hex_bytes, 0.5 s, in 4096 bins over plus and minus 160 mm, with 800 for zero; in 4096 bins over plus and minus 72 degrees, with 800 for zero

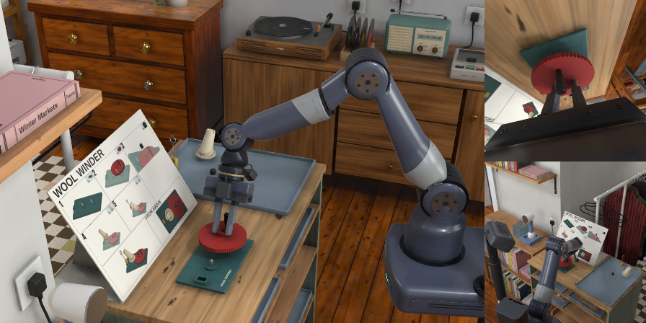R -57 968 1328, -17 87 -47, 94 0 -34, 23. Base. Camera 1039, 0 51 86, 100 1 0

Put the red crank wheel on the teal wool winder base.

84D8038827F38027F3FFF800800800
